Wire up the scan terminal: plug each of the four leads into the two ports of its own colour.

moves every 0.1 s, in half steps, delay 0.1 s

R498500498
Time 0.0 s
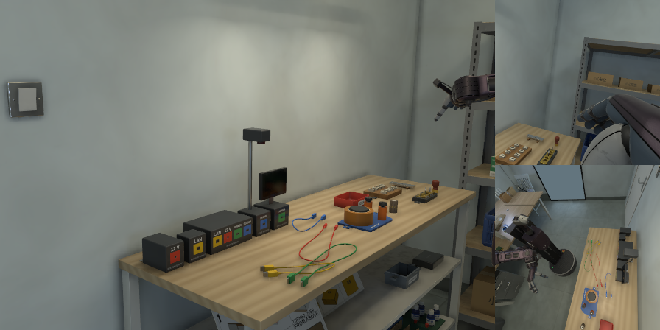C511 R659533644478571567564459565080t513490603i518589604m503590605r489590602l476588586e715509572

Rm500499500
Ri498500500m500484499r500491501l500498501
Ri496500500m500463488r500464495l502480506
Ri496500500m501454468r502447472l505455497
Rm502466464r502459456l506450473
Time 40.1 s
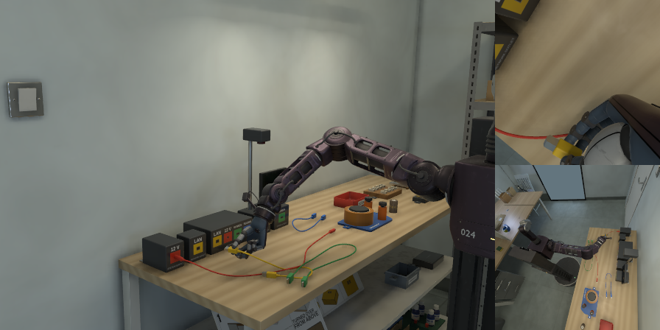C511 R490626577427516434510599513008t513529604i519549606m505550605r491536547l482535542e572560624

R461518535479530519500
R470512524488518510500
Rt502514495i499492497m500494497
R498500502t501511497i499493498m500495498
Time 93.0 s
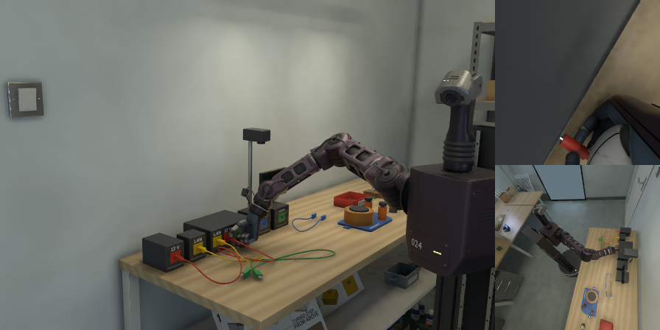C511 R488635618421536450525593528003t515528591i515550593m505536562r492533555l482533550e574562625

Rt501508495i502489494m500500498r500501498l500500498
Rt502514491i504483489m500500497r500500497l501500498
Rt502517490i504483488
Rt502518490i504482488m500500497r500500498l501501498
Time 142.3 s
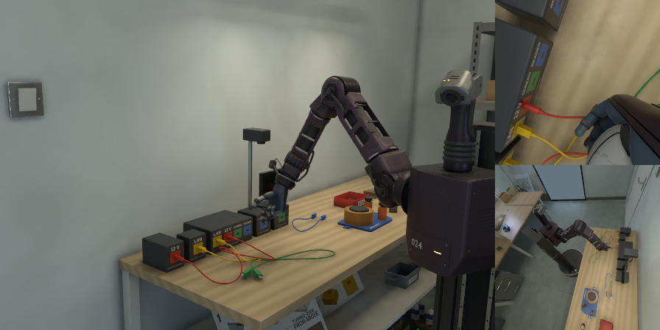C511 R508610611417539460532592523043t514506604i516577605m504549593r492534556l482533550e566517594

Ri504512499m501540513
Rt499492499m501521502
Ri502502499m501508499
hold
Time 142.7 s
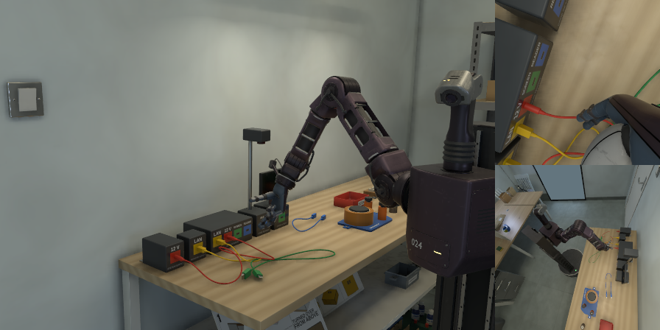C511 R508610611417539460532592523080t513490603i519588605m505589606r492534556l482533550e566517594

B497503500
B490513500
B480525499
B472536499
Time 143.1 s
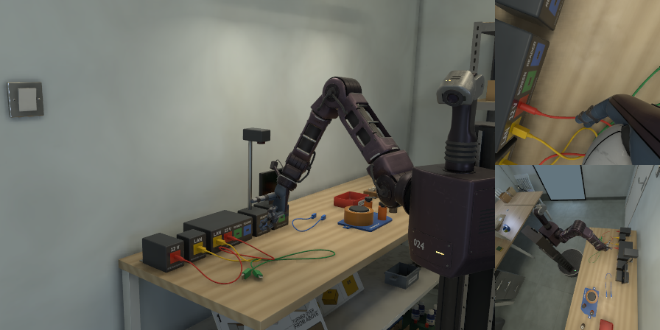C511 R513611609417539460532592523080t513489603i519586605m505590605r492534556l482533550e572517591

B467542499
B468541499
B473534499
B482522499
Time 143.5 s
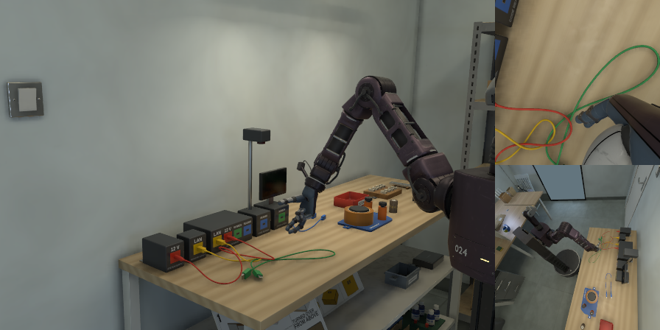C511 R534609599416538461531592523080t513489603i519586605m505590605r492534556l482533550e591517582

B492509499
hold
hold
hold
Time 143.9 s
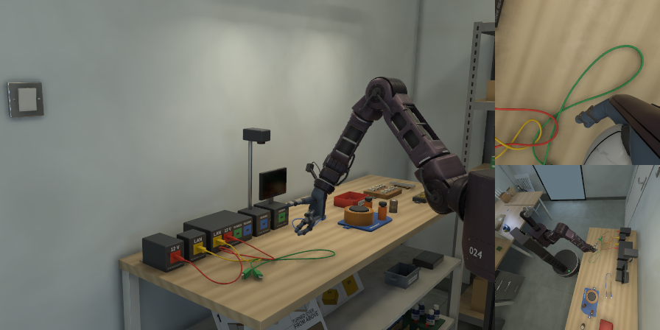C511 R535611599417539461532592523080t513489603i519586605m505590605r492534556l482533550e593517581

hold
hold
hold
hold
